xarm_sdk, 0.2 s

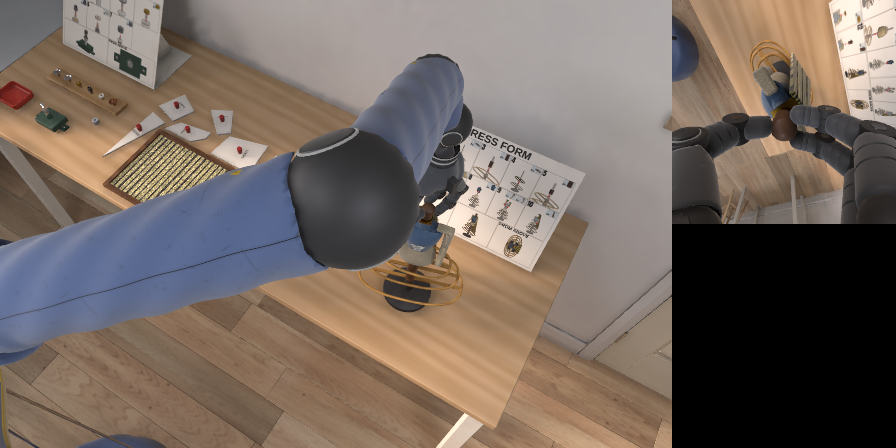R 202 -1011 1136, 0 -1 -100, 28 -96 0, 16, tips 0 -23 158, 15 15 160, -15 17 160. Base. Camera -327 -639 2087, 50 -17 -85, -32 -95 0
arm.set_servo_cartesian([201.6, -1011.4, 1136.3, 179.7, 0.2, 16.3])
arm.set_gripper_position(91)
arm.move_thumb(0.0, -22.7, 158.4)
arm.move_index(15.2, 15.2, 159.6)
arm.move_middle(-15.2, 17.0, 160.4)
base.move(0.0, 0.0, 0.0)

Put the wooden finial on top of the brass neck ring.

arm.set_servo_cartesian([201.5, -1012.2, 1136.4, 179.9, 0.5, 16.3])
arm.set_gripper_position(8)
arm.move_thumb(0.0, -21.7, 158.4)
arm.move_index(15.2, 14.2, 159.6)
arm.move_middle(-15.2, 16.0, 160.4)
base.move(0.0, -0.1, 0.0)
